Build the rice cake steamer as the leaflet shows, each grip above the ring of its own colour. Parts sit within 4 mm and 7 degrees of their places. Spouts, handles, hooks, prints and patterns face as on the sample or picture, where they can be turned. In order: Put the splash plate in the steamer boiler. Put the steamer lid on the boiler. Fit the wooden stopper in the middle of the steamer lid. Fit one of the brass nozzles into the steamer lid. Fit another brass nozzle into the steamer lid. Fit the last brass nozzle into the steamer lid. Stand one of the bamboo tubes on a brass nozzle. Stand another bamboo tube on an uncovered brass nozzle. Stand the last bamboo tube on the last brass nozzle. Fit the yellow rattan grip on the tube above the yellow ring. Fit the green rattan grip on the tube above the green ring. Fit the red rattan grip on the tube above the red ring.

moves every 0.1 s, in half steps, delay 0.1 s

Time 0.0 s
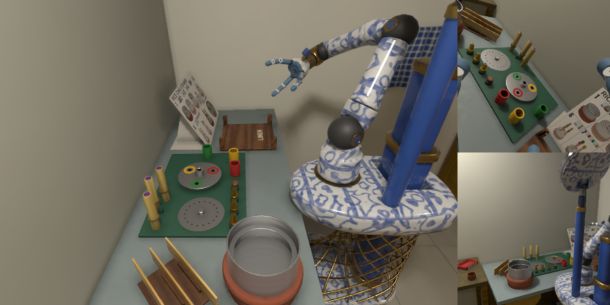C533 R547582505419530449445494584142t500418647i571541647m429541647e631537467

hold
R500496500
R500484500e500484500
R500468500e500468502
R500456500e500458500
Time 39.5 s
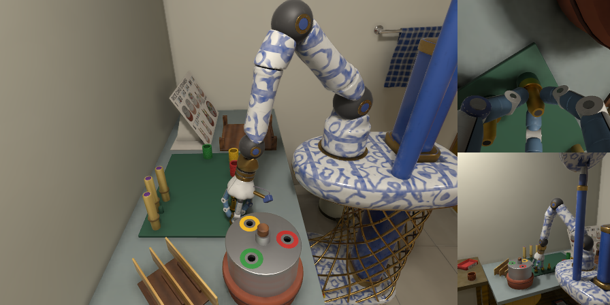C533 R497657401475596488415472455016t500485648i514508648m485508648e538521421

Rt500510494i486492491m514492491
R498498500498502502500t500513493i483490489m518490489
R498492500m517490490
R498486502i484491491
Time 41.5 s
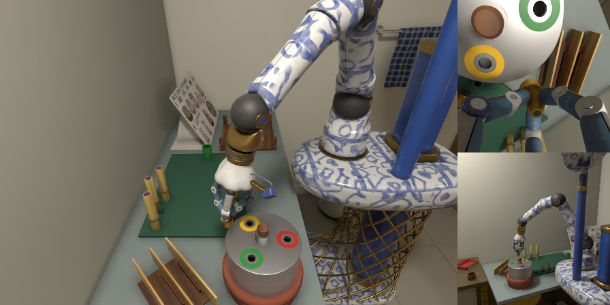C533 R499612355477597494406477474013t500486646i513507646m487507646e569511401

R551498430500506500500
R536500451
R522500470
R509500485
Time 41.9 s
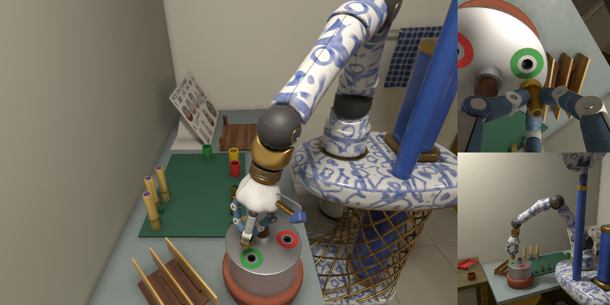C533 R507612343477597495406477477013t500486646i513507646m487507646e572513396

hold
hold
hold
R502510500
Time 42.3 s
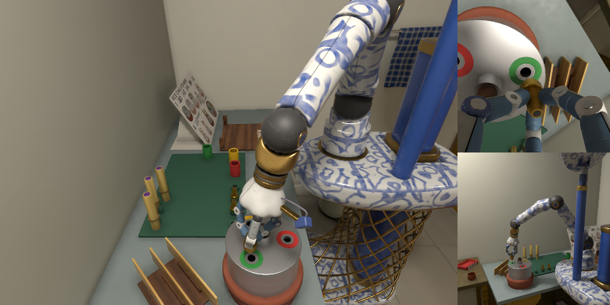C533 R507612343477597495406477477013t500486646i513507646m487507646e572513396

R504522500
R504528500
R504528500
R504526500
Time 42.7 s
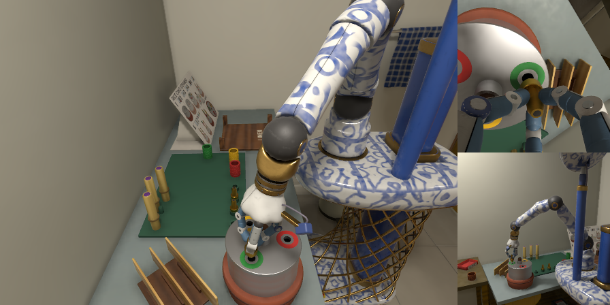C533 R508617343478597495406477477013t500486646i513507646m487507646e572515394

R502522500i484492491
R500518500
R500516500
hold
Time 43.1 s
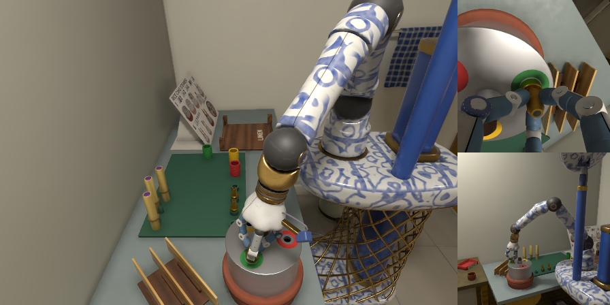C533 R508622342477597495406477477013t500486646i513508646m486508646e571516392

R500502502
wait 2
Rt500509496i488494494m513493493
Rt500503499i496498498m505498498
Rt500499500i501500500m499500500
Rt500499500i501500500m499500500
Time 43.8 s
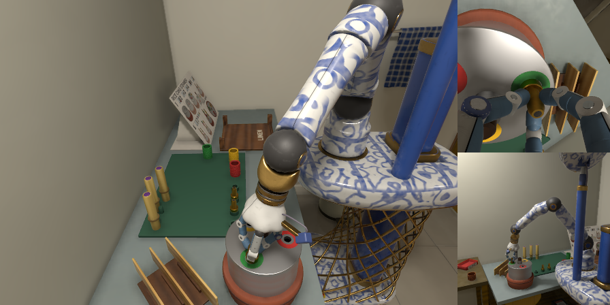C533 R508622342477597495406477477016t500486646i514509647m485509647e571516393

Rt500498500i501501500m499500500
Rt500497500i502501500m498501500
Rt500496500i503502500m497502500
hold
Rt500497500
